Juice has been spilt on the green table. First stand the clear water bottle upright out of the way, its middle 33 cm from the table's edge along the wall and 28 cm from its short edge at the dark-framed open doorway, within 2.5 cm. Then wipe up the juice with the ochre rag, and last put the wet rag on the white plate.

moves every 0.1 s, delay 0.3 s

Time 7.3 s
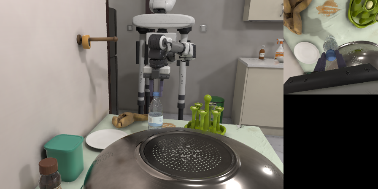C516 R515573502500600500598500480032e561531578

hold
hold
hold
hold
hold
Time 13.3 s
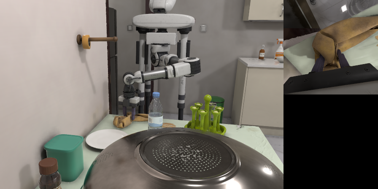C516 R481625563500600500592500461039e569551579

R505470497500500500490
R506456496500500500490
R509449494500500500490
R514449490500500500492e512478509
R521454485500500500495
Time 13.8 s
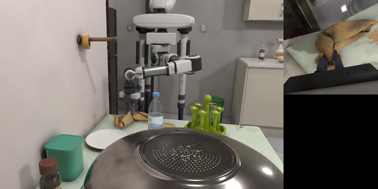C516 R483613562500600500592500461016e571545580

R529462480
R536473476
R541486475
R540501480
R535518491
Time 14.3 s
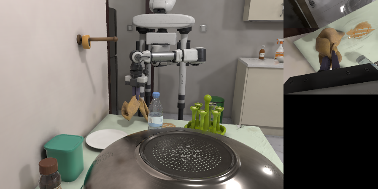C516 R495592554500600500592500461007e579535586

R527532502
R520541510
R515544514
R513544516
R512540517
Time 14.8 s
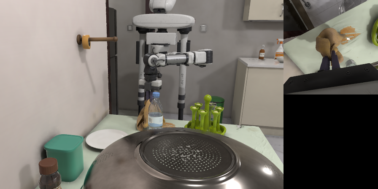C516 R512602550500600500592500461007e591541594

R511534517
R509527517
R507520515
R505513512
hold
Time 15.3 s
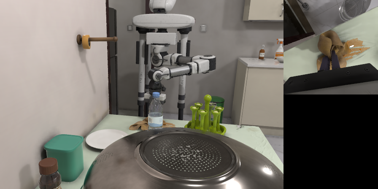C516 R517621559500600500592500461007e597550600

hold
hold
hold
R502504486
R502504471
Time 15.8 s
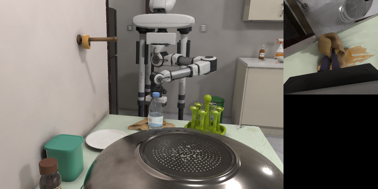C516 R519624562500600499592500461007e599551602

R501504459e486507485
R500504455
R501503455
R504503463
R512503488
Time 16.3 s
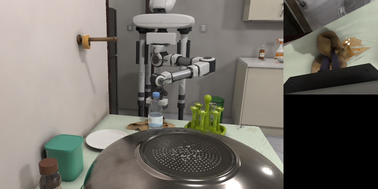C516 R519624548500600501592501461007e594553597

R521503513
R529504531
R532504539
R532504538500499498500
R528503530500499497500
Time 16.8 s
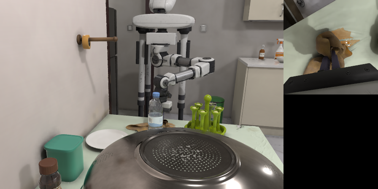C516 R526624546499600499592501461007e597552600

R516503505499500495500
R504503478499500494500
R495502458498500494500e476501468
R492502450498500494500
R492502452497500494500
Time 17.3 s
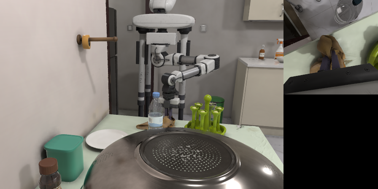C516 R536624553505600498592495462007e604549608

R495502460497500494500
R506502486496500494500
R518503512496500494500
R528503532496500494500
R530502540497500494500e524492529
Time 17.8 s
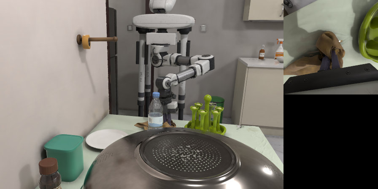C516 R534624535515599494591484462007e593548596

R529502540498500494500
R524501531498500494500
R514501506498499494500
R503500480498499494500
R495500462498500494500
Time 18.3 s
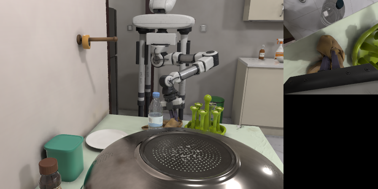C516 R547624552525596488589473463007e604543609

R493500456497500493500e476503470
R493500458497500494500
R495501466498500495500
R502501488498500496500
R509501512497500496500
